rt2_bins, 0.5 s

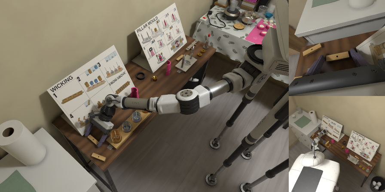R 908 429 19, 28 70 -66, 93 -37 0, 83. Base. Camera 528 782 961, 18 -58 -79, -96 -30 0

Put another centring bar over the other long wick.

0 128 128 128 128 128 128 117 128 128 128
